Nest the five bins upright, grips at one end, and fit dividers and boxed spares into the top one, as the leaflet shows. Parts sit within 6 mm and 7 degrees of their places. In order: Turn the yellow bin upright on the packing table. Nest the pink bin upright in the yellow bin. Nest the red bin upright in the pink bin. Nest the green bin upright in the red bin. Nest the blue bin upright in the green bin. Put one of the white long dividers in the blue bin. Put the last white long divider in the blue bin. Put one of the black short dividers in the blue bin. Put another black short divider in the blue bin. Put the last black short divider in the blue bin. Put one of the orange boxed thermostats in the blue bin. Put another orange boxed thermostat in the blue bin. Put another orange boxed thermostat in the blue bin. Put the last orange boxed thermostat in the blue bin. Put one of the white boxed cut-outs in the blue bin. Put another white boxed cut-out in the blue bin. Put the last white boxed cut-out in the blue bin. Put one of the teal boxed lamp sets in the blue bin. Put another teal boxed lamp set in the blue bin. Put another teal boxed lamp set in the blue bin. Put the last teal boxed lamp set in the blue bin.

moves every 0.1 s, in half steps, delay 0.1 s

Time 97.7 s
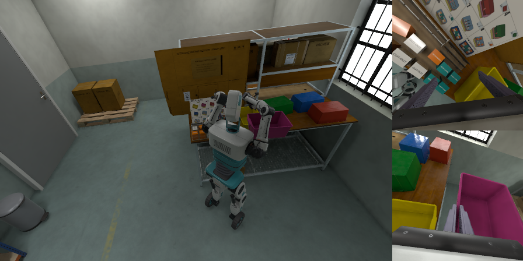C540 R639748587570572493504486401009e616693521 L550768636523594525547467582128e536676549

hold
hold
hold
R492498512497490499500
R483498527497480499500
R472498540497468499500
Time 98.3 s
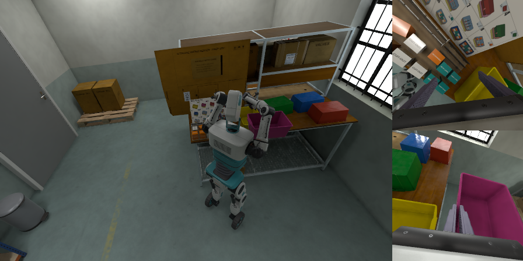C540 R638748588570571496508486401009e616693521 L550769636523594525547467582128e536676549

R462500553497458499500
R456500565498450501500e500496496
R452500571498446501500e504498494
R450498571499446498500e507502497
R448500572499446498500e511508500
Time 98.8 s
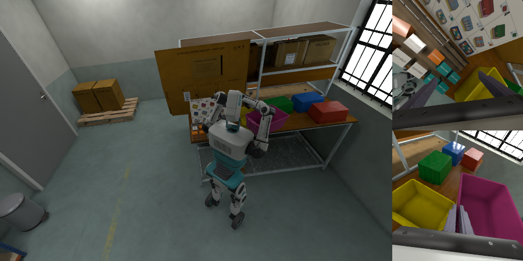C540 R628748604565571526548487413009e616693520 L550768636523594525547467582128e536676550

R446500571497444499500e516510502
R446500571497444499500e517514504
R445498569499446498500
R444500567501446497500
R444500567501444497500
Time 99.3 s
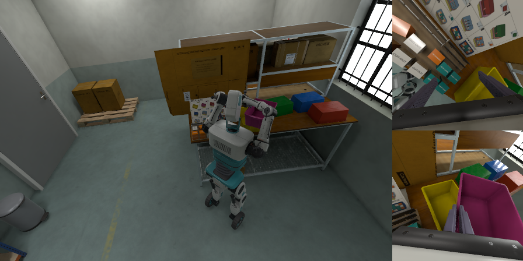C540 R613749625542571557587487452009e621696521 L550769636523594525547467582128e536676550

R445500565499444498500
R449498559501450497500e511534521
R456498549501458497500e502532521
R467498536501470497500e499528518
R477498523501480497500e497518512
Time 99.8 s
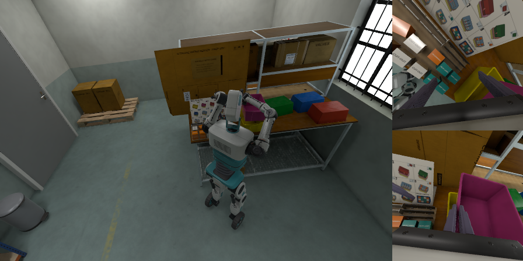C540 R598749642508570571599487501009e626707527 L550769636523594525547467582128e536676549

R489496511
hold
hold
R500498500502500495500
hold
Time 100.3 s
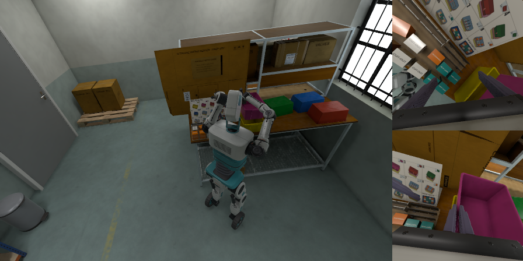C540 R595749645502570571599487509009e625709529 L550769636523594525547467582128e536676549

R499498498
R501500497501498497500
R501518497
R501540497
R501560497
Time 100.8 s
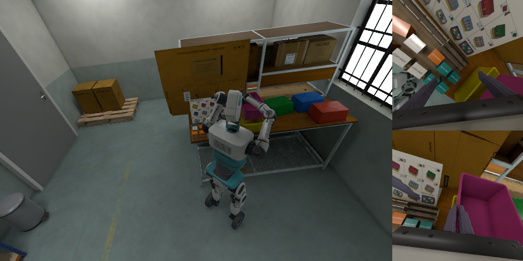C540 R595751645502569572598486510009e626710529 L550769636523594525547467582128e536676550

R503574497499498498500
R501580497e510524509
R499580498e504520509
R499576498e500522511
R499570498e498522512
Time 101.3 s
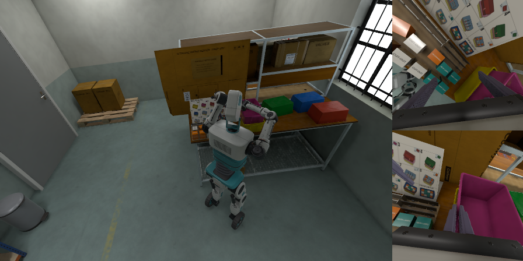C540 R595771645501569572598487511009e630716531 L550768636523594525547467582128e536676550

R500552500498500496500e498518510
R499536498e497512508
R499528498e498510505
R499524498e500510504
R499512498e499504503
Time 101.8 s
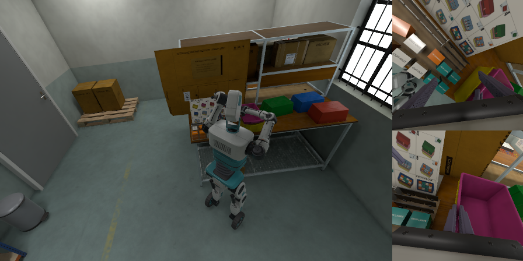C540 R595786645502570572598486511009e630722533 L550769636523594525547467582128e536676550

Re500500500
hold
R500498500
R500500500500500500529
R500498500
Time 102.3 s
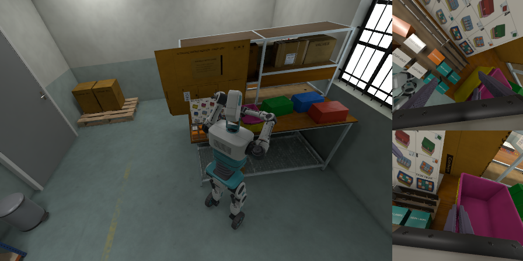C540 R595788645502570571598486511009e630723533 L550769636523594525547467582128e536676550

R498494501
R497494499
hold
R500498500
R501496497
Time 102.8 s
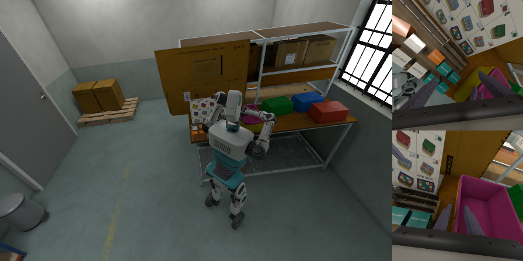C540 R595787645502570571598486511038e630722533 L550769636523594525547467582128e536676550

R500482489
R500462478500500500540e507468482
R504444464499502503540e515456470
R511440450498506505540e524456459
R533458436492520517540e536466452
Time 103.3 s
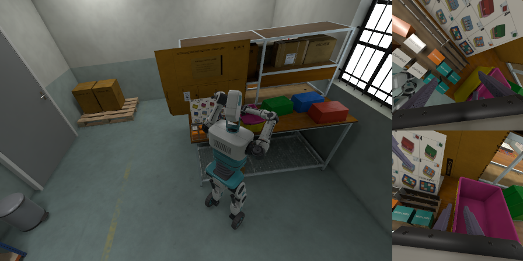C540 R595779640502570571599487511038e633716529 L550769636523594525547467582128e536676550

R558482421486534528540e549476442
R576496407481542536540e562486430
R583504395479548542523e567494422
R588504391477554543500e562500417
R590504390477556543500e555504416
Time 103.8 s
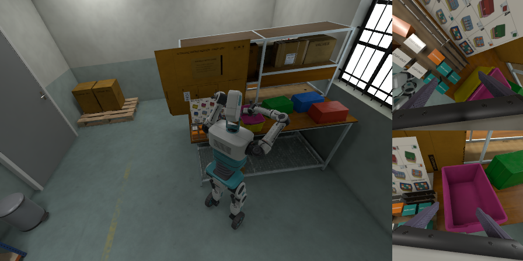C540 R611773617503579561597513478116e647710511 L550768636523594525547467582128e536676550

R588506391475556539500e546504415
R588506391476558534500e536504417
R590504390475560533500e530506418
R590504390474562531500e525506420
R590504390475562528500e518508425
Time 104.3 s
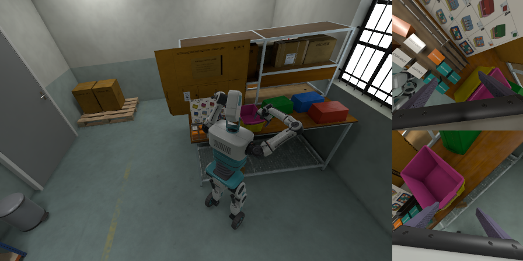C540 R636774586501591542561533428116e659711487 L550769636524594524547467582128e536676550

R590504390475564524500e512508427
R590504390474564522500e507508434
R590502390473564518500e504508442
R588502391474566515500e500506450
R583502395475564513500e499506457
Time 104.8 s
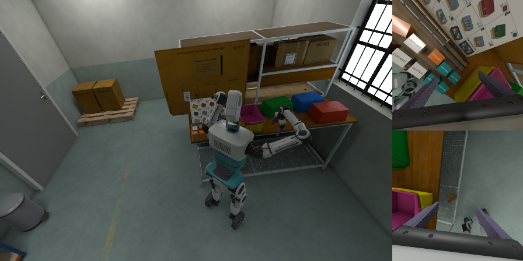C540 R660774556499598521502521402116e662714467 L550769636523594525547467582128e536676550

R572502408478554509500e499506468
R560502427481544506500
R543502449486532504500
R527500467491520504500
R514500483494510502500
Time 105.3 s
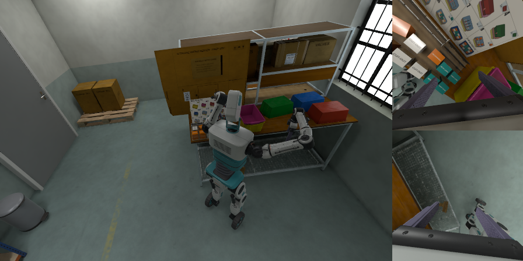C540 R678774534496600505456503410116e662716458 L550768636523594525547467582128e536676549

hold
hold
R500500500
hold
B502500495
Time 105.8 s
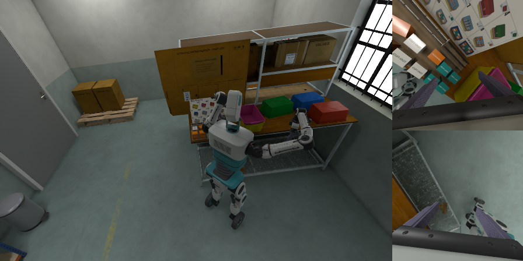C540 R680774532495600503452500412116e663716458 L550769636523594525547467582128e536676549

B506500486
B510500476
R502502499 B514500466
L503500501 B518499457
B522499449
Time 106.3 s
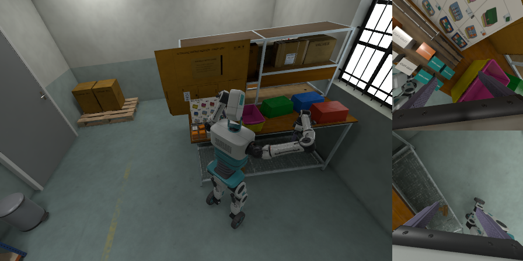C540 R685774523495600503444500417116e662716452 L565768638526594523554467578128e542676553

R502500499 L504500498 B525499442
R502500499500502500500 B528498436
B530498431
L502500499 B531498427
R499500498 B532498424
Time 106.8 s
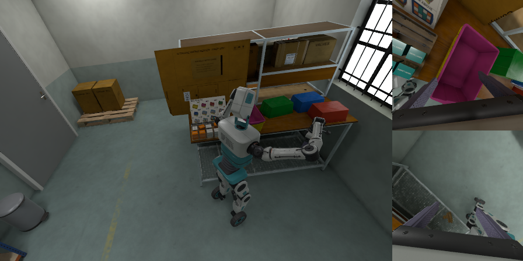C540 R698774496496600505425500434116e658716434 L609768637530594516571467562128e565676560

R499500498 B533497423
B533497422
B533498423
B532498426
B530498429
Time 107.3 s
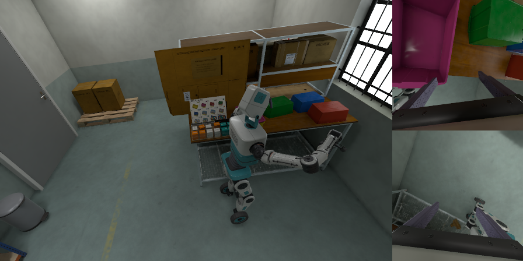C540 R703774461498600506409500459116e647716413 L661769622533594506586467538128e596677561

B528498434
B526499440
B523499446
B519499454
R499500503 B515499463
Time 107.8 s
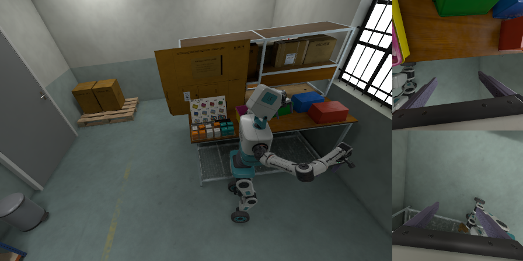C540 R700774433499600506402500482116e633716400 L697769600534594498593467517128e620677555

L496498502 B512500472
B508500481
R501498502 B504500491
R501498502 L498500501 B504500498
R501500502500498500500 B509500501
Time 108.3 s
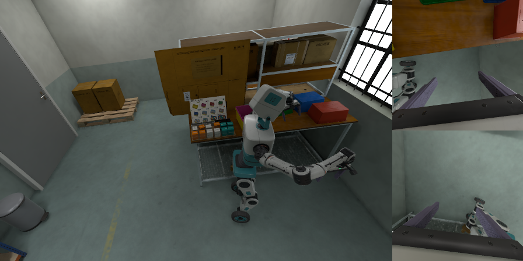C540 R698774424500600506401500489116e627716395 L708768590533594495594467510128e629676552

B518500501
R504502498 L504502500 B527500500
B536500500
B543500500
B549500500
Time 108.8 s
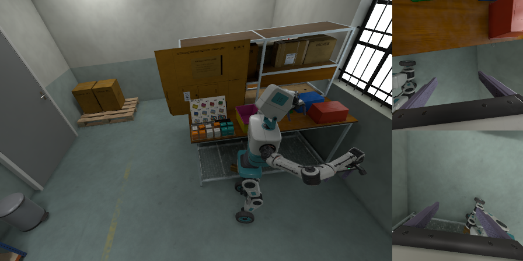C540 R712774423500600506401501488116e640716394 L721768589534594495594467510128e641676550

B554500500
B559500500
B563500500
B566500500
B567500500
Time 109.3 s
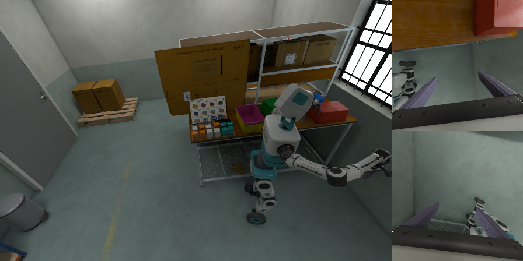C540 R744774418500600506401500488116e670716390 L753768584534594495594467510128e672676546

B567500501
B567500501
B565500500
B562500500
B558500500
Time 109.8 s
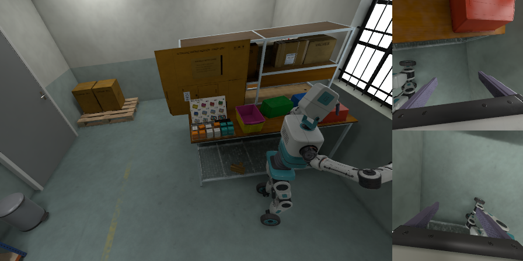C540 R782774413499600506401500488116e708716384 L791769579534594495594467510128e709676541

B553500500
B547500500
B541500501
B534500501
B525500500
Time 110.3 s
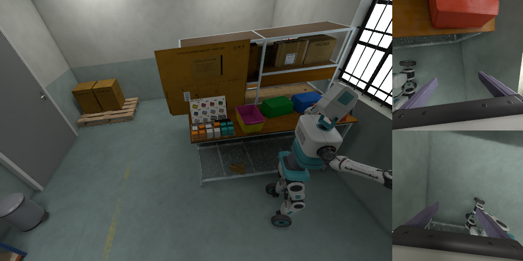C540 R809774409499600506401500488116e737716380 L817769576533594495594467510128e737676537

B517500500
B508500500
B502500502
B502500507
B505500514
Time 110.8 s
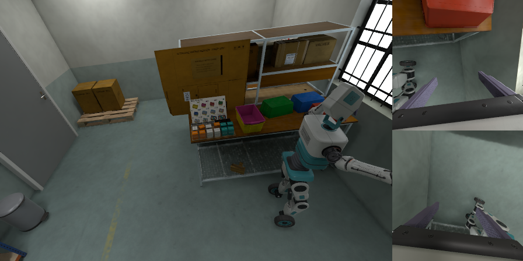C540 R815774409499600506401500487116e745716379 L823768575534594496594467511128e745676536

B508500521
R503502501 B511500527
R501500502 B514501534
B516501540
L501502502 B517501546
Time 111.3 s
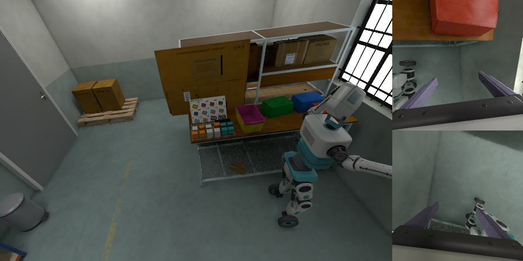C540 R830774420499600506403500477116e761716383 L821768586534594499592467520128e747676538

B519501552
R501500502 L498500501 B521501557
B523501561
L501500502 B524501565
B526502570
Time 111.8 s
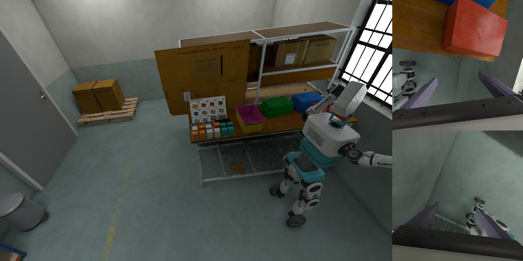C540 R857774448498600506410500457116e796716396 L812768608533594506586467540128e750676545

B527502573
R501500502 L499502503 B528502576
B529502578
B529502580
B530502581
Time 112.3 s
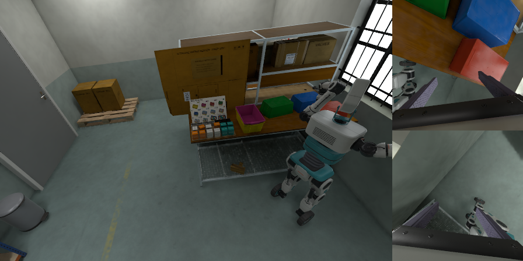C540 R883774494496600505426500432116e839716425 L793768634530594516570467563128e752676555

B530502582
B530502581
B530503581
B530503580
B529502578
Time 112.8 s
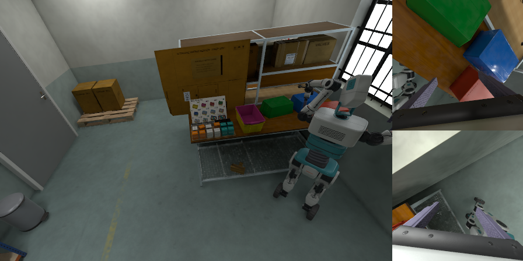C540 R895774549495600503451500413116e875716471 L765768654524594525547467582128e751676566

B528501575
B526502572
B525502569
B524501565
L500500500 B523501561
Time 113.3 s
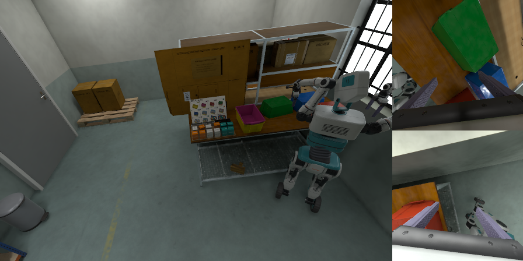C540 R890774600494600501478500402116e893716519 L736769663516594530522467592128e747676576

B521501556
B519501550
L500500500 B516501545
R501500497 B514501539
B512500533
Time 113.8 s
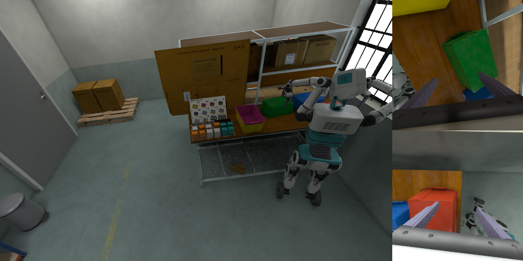C540 R878774633494600500498500400116e897716557 L714769665509594533503467594128e742676582

B510500526
L502500499 B508500520
B505500513
R501498497 L502500499 B502500506
hold
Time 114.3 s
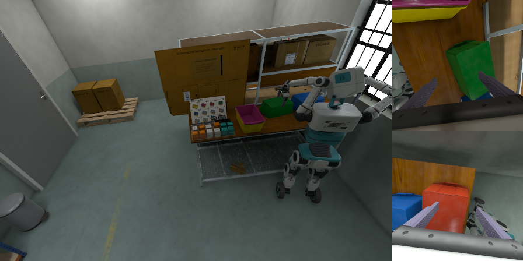C540 R871774646494600500506500400116e896716574 L706769665507594533496467594128e740676584

hold
hold
hold
R515504511
R535512522
